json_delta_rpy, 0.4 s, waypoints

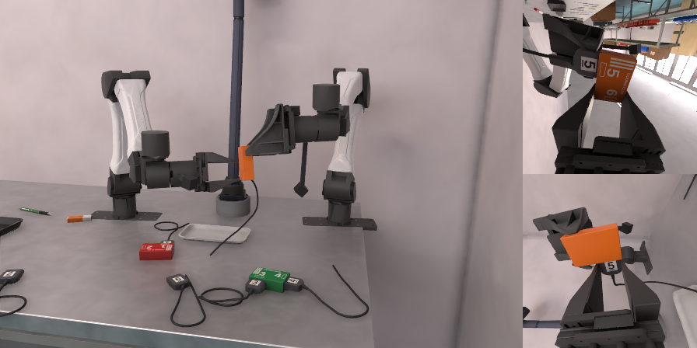R 306 53 197, -31 95 1, 22 8 -97, 34. L 325 74 240, 29 -96 -2, 93 28 23, 44. Camera 1211 153 411, -97 -6 -24, -6 100 1

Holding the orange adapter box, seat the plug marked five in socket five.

{"right": {"position": {"x": 1.1, "y": -1.0, "z": 0.0}, "rotation": {"roll": -0.1, "pitch": 0.0, "yaw": -0.2}, "grip": 0.32}, "left": {"position": {"x": 1.4, "y": -1.1, "z": 0.0}, "rotation": {"roll": 0.0, "pitch": 0.0, "yaw": 0.4}, "grip": 0.46}}
